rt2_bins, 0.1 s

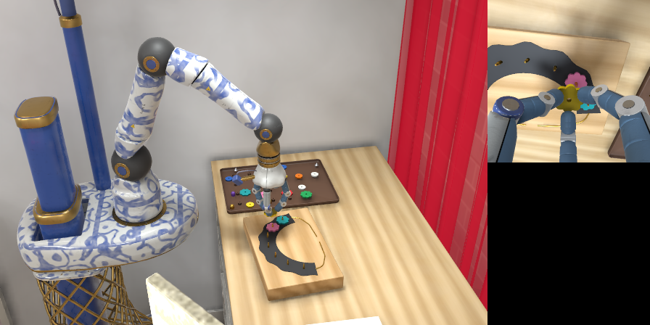R 432 -131 968, 1 1 -100, 33 94 1, 21, tips 0 -15 146, 17 10 147, -18 10 147. Base. Camera 245 -1366 1871, 8 85 -52, 99 -12 -4

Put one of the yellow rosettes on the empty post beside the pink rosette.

0 125 123 128 128 128 127 243 128 128 128 128 128 128 128 128 128 128 128 128
